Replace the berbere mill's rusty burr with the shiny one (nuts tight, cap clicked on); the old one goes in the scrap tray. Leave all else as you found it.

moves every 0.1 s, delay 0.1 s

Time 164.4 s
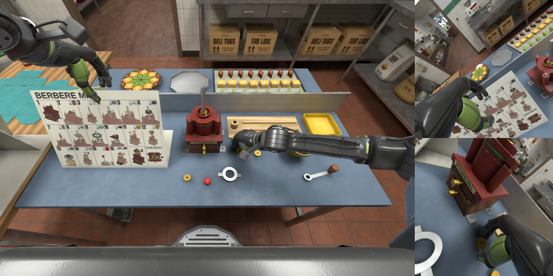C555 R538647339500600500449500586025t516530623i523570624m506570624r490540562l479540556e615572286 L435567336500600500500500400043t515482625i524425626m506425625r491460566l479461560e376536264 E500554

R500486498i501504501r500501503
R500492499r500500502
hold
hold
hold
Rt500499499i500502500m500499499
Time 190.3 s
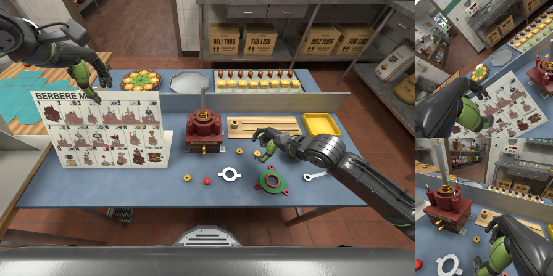C555 R544622327452588501501499600037t515511615i515583616m506544574r490540566l479540560e621596249 L435568336500600500500500400043t515482625i524425626m506425625r491460566l479461560e376536265 E500554

R466475525500505500500t500506498i500494498m500500497r500500497l500500497
R465476525500505500500t500508499i501493498l501500497
R464478524500506501500t500497500i500503499m500500501r500500501l500500501
R463480523500506501500t499494499r500500502l500500502
R462481522500505500500l500500502
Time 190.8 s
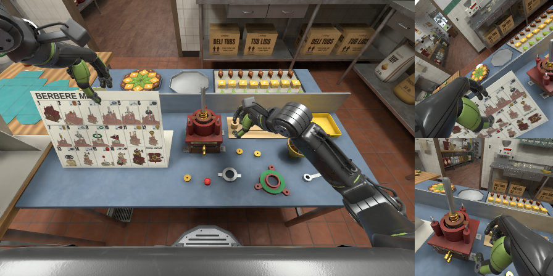C555 R525609341451587506511500599028t515517614i516577615m506544572r490540563l479539557e600605274 L435568336500600500500500400043t515482625i524425626m506425625r491460566l479461560e376536264 E500554

R460484521500504500500t500498499m500500501r500500501l500500501
R460489520500504501500
R465501516501503501500
R473509511501502500500
R487506505
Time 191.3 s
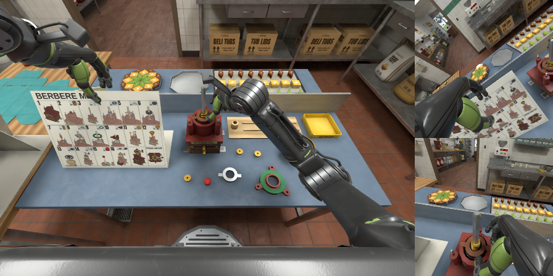C555 R504604353451587509519500598037t515511613i515583614m506543574r490540566l478539559e578603290 L435568336500600500500500400043t515482625i524425626m506425625r491460566l479461560e376536264 E500554

hold
R502499499
hold
hold
hold
